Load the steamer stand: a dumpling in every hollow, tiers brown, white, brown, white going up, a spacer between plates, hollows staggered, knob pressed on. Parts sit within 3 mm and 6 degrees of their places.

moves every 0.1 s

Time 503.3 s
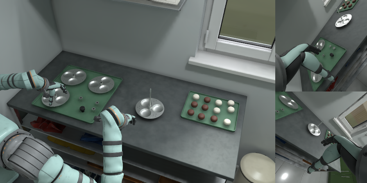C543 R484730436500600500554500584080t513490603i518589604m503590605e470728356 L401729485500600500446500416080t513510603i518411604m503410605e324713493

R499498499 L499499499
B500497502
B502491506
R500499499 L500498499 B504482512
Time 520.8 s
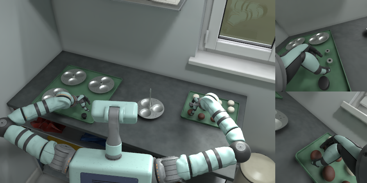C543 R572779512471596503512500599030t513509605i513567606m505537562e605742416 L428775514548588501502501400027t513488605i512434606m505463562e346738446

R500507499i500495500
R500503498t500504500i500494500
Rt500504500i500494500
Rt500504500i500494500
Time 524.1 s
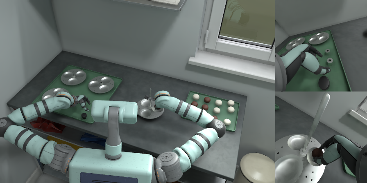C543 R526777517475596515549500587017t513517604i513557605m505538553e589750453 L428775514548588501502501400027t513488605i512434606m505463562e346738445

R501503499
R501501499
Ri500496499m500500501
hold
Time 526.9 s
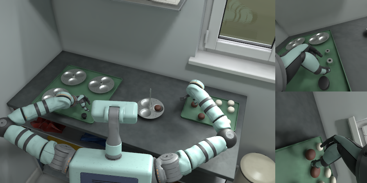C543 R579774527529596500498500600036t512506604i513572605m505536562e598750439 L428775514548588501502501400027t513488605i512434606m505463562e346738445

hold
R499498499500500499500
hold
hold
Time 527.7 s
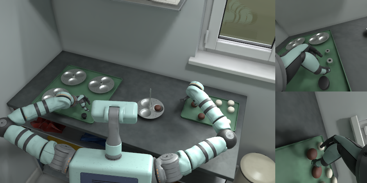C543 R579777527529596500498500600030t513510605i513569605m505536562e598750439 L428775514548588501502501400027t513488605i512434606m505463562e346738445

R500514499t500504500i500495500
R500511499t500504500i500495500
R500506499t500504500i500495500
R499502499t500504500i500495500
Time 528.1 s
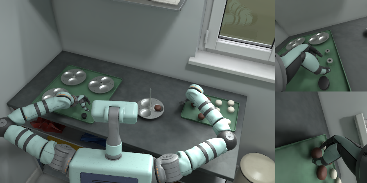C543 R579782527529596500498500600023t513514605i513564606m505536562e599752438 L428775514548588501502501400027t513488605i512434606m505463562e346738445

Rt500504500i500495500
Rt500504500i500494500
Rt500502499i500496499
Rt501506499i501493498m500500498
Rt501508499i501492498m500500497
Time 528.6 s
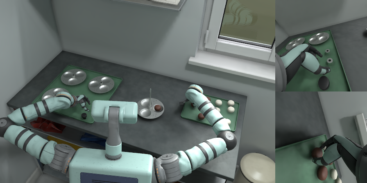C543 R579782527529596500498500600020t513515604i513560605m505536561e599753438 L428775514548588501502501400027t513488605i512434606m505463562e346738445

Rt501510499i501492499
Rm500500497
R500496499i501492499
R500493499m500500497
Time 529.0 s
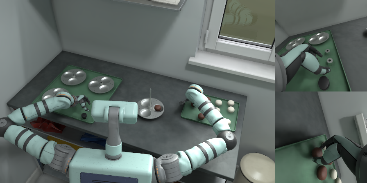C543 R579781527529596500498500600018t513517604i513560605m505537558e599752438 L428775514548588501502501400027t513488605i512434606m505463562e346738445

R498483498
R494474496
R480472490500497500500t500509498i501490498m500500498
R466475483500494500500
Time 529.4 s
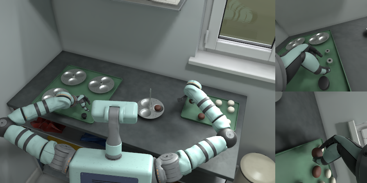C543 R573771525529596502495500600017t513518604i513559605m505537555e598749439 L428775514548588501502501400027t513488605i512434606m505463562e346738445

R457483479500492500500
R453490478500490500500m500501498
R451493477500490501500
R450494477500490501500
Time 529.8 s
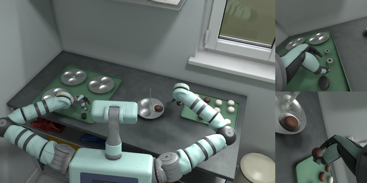C543 R552767515529596506481499598017t513518604i513558605m505537553e597746440 L428775514548588501502501400027t513488605i512434606m505463562e346738446

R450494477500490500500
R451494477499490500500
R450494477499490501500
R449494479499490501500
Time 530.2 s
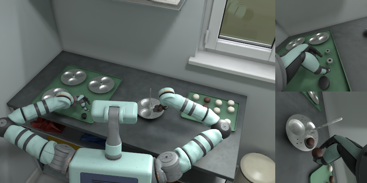C543 R531765505528595510467499594017t513518604i513558605m505538553e593743447 L428775514548588501502501400027t513488605i512434606m505463562e346738446

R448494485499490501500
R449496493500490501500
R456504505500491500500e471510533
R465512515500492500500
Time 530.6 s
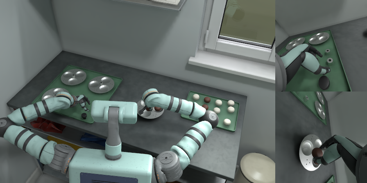C543 R510766505527595514454500589017t513518604i513558605m505538553e581742460 L428775514548588501502501400027t513488605i512434606m505463562e346738446

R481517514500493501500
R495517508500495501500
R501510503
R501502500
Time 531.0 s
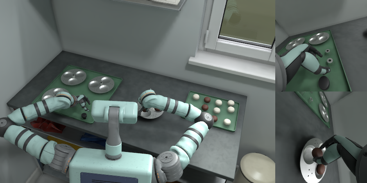C543 R507772508525596515449500586016t513518604i513558605m505538553e577749464 L428775514548588502502501400027t513488605i512434606m505463562e346738445

hold
hold
R501499499
hold
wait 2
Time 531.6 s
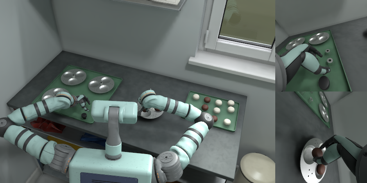C543 R507772508525596515449500586016t513518604i513558605m505538553e577750464 L428775514548588501502501400027t513488605i512434606m505463562e346738445

R501503498t501507499i501493498
R501508498
R501510499t500506499i500494498
R500509499i500495499m500500501
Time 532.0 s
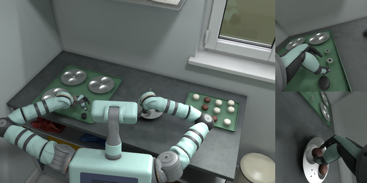C543 R507776508525596515449500586017t513518604i513558605m505538553e578752464 L428775514548588501502501400027t513488605i512434606m505463562e346738445

R500507498t500506499
R500504498
Rm500500501
hold
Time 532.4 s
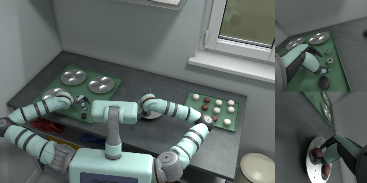C543 R507778508525596515449500586017t513518604i512558605m505537555e578754464 L428775514548588501502501400027t513488605i512434606m505463562e346738445

hold
R501499499t500503500i500497500
Rt500501500i500499500
Rt500499500i500501500
R500496499t500498500i500501500
R500490499t500498500i500502500
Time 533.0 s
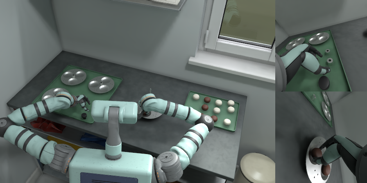C543 R507778508525596515449500586019t513516604i512560605m505538555e578753464 L428775514548588501502501400027t513488605i512434606m505463562e346738445

R500483498t500497500i500503500
R499479493t500492500i500509500m500499503
R501478487500499500500t500490500i500511500m500500505
R514482481499498502500m500500505
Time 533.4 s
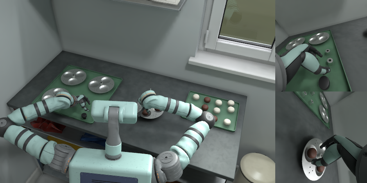C543 R508769505525596515448500585032t513508605i512570606m505537558e578747463 L427775514548587501502501400027t513488605i512434606m505463562e346738445

R530488479498497504500t500496500m500500504e528502472
R543496484497495504500m500499503e535511462
R550501492496495504500e536513455
R553503498496496504500m500500501e530511454
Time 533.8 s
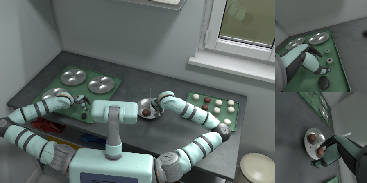C543 R527768500517598512442500582036t513506604i512572606m505536562e593750447 L428775514548588501502501400027t513488605i512434606m505463562e346738445

R553502501497496504500
R551503502497495504500
R551504503496495503500
R552504503496496503500
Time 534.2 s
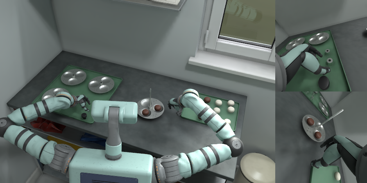C543 R549770501510599507437501577036t513506604i512572605m505536562e603750428 L428775514548587501502501400027t513488605i512434606m505463562e346738445

R551503502497496504500
R551503502497495504500
R551504502497495503500e502508493
R548504502497496503500
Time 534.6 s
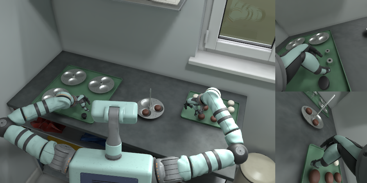C543 R572772503503600503431499573036t513506604i512572605m505537562e605750419 L428775514548588501502501400027t513488605i512434606m505463562e346738446

R543503501497496503500
R534502500498496502500
R523502500498498501500
R511501499
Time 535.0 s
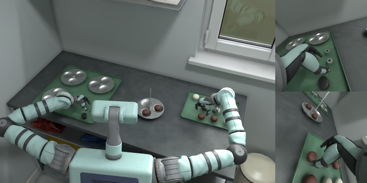C543 R585774504498600500428499570036t513506604i512572605m505537562e605753420 L428775514548588501502501400027t513488605i512434606m505463562e346738446

hold
hold
R499498499
hold
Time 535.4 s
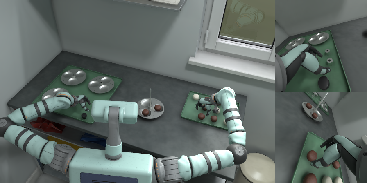C543 R585774504499600500428500570036t513506604i512572605m505537562e605753420 L428775514548588501502501400027t513488605i512434606m505463562e346738446

hold
hold
R499504499t500505500i500496500
R499510499
R500513499500499499500i500496500
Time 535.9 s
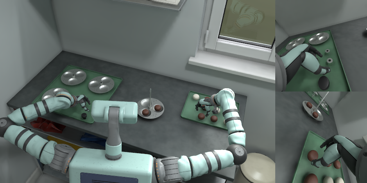C543 R585776504499600500428500570031t513509605i512569606m505537562e605754420 L428775514548588501502501400027t513488605i512434606m505463562e346738446

R500513499t500504500i501496500
R499510499t500504500i501495500
R499507499t500504500i500495500
Rt500504500i500495500
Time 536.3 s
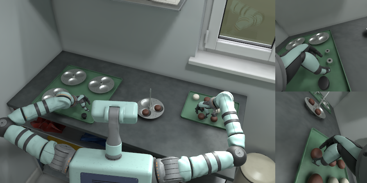C543 R585781504500600500428500569024t513513605i513564606m505537562e605756420 L428775514548588501502501400027t513488605i512434606m505463562e346738446

Rt500504500i500494500
Rt500504500i500494500
Rt500501500i500497500
R500499498t500506499i500494499m500500499
Rt500509499i501492498m500500497
hold
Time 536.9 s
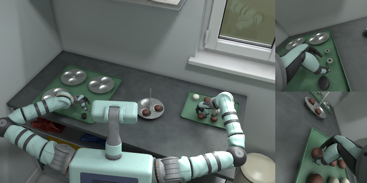C543 R585782504500600500428500569019t513516605i513560606m505537561e605756419 L428775514548588501502501400027t513488605i512434606m505463562e346738446

Rt500510498i501490498m500500497
R500497499t501510498m500500497
R499493499
R498483499m500500497
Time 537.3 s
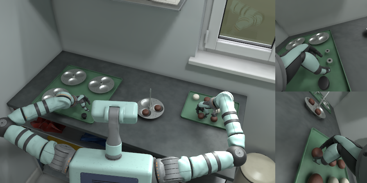C543 R585781504500600500428500569017t513518604i513559605m505537557e605756420 L428775514548588501502501400027t513488605i512434606m505463562e346738446

R494475501
R481474506500496500500
R468477512500492501500m500500498
R459485516501490500500
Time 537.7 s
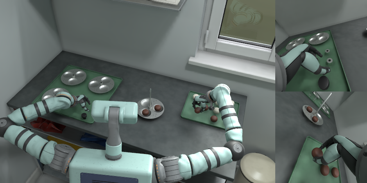C543 R577771507500600500424500565016t513518604i513558605m505537555e603754427 L428775514548588502502501400027t513488605i512434606m505463562e346738446

R454492518501488500500
R453495518500487500500m500501499
R453496518500487500500
R452496518501487501500
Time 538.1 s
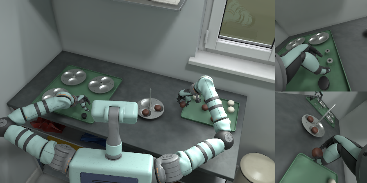C543 R557769515501600499413501549016t513518604i513558605m505537553e596756443 L428775514548588501502501400027t513488605i512434606m505463562e346738446

R453496518501488501500
R453496518500488500500
R453496518500487500500
R453496518501487501500
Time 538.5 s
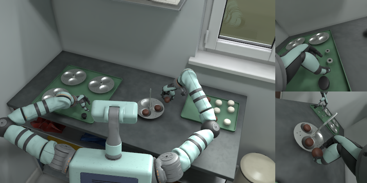C543 R536768524500600499405501531016t513519604i513558605m505538553e583757460 L428775514548588502502501400027t513488605i512434606m505463562e346738445

R454496518501488501500
R454496518501488500500
R455497516501488500500
R462503507501488501500
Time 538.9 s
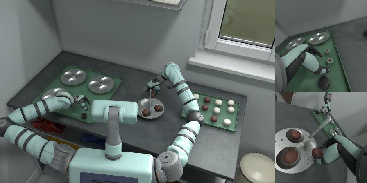C543 R515767532500600499401500512016t513519604i513558605m505538553e565754472 L428775514548588501502501400027t513488605i512434606m505463562e346738445

R472509496501489501500
R489511488500492500500
R502509485500495500500
R505505489500497501500
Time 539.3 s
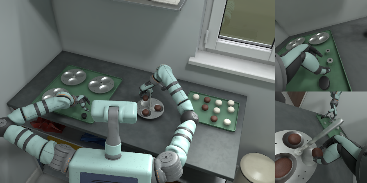C543 R508771528500600500400500499016t513519604i513558605m505538553e563757473 L428775514548588501502501400027t513488605i512434606m505463562e346738445

hold
R501499499500500500500
hold
hold
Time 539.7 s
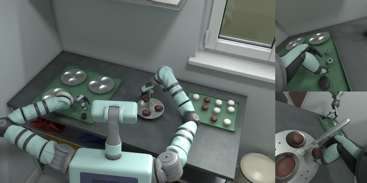C543 R509772528500600500400500498016t513519604i513558605m505538553e563758473 L428775514548588501502501400027t513488605i512434606m505463562e346738445

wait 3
R501498499
hold
R501498498
hold
hold
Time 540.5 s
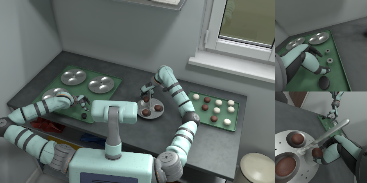C543 R509772527500600500400500498016t513519604i513558605m505538553e564758473 L428775514548588501502501400027t513488605i512434606m505463562e346738445

R501503499t500507499
R501508499t500506499i501493498
R501510499t500505499
R501509499i501494499m500500501
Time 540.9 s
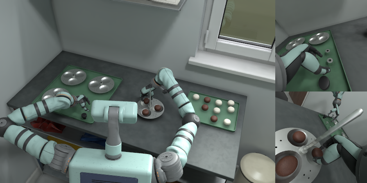C543 R509776528500600500400500498017t513518604i513557605m505538553e564760472 L428775514548588501502501400027t513488605i512434606m505463562e346738445

R501506499i501495499
R501503498
R501501498m500500501
hold
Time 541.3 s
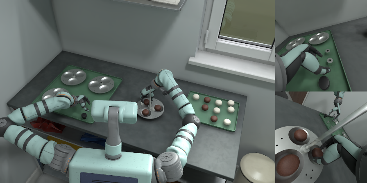C543 R509778528500600500400500498017t513518604i513558605m505538554e564762472 L428775514548588501502501400027t513488605i512434606m505463562e346738445

Rt500505499
R500498499
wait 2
R500499499t500503500i500498500 L506503502t500494500i500505500
Rt500501500i500500501 L511509506
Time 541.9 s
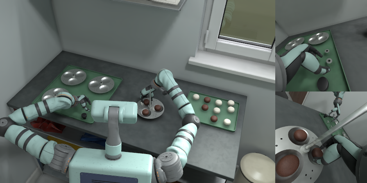C543 R509778528500600500400500498018t512517604i513558605m505538555e564762472 L429776515548588501502501400023t513486605i512436606m505463562e346740447

Rt500499500i500501500 L513513507i500506500
R500496499t500498500i500501500 L512514505t500495500i500506500
R500489498t500497500i500502499 L507512501500500500500t500496500i500506500
R501483498t500497500i500503500 L502509499t500496500i500507500
